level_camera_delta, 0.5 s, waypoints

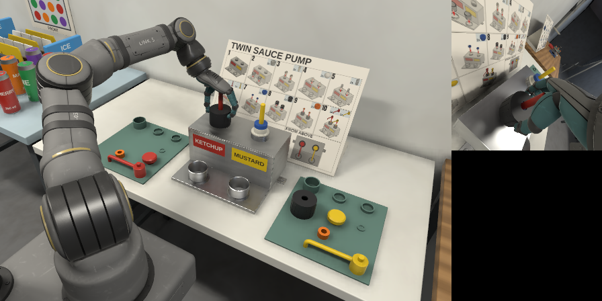R -5 460 785, 0 100 2, 90 1 -43, 49, tips 5 9 104, 20 71 105, 4 70 105. Base. Camera 616, 1 60 80, 100 -2 0

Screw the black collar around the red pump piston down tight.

R500501501499502500508t500495500i500505500m500505500
